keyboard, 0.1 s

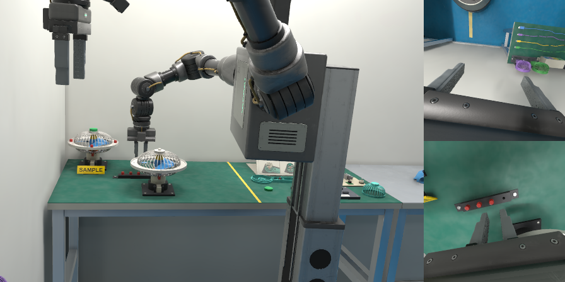R -256 479 1723, 1 100 0, 98 -1 18, 22. L -249 76 798, 0 100 0, 6 0 -100, 110. Base. Camera 1368, 2 22 98, 100 -7 0

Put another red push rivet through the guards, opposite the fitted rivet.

R> a1 f9
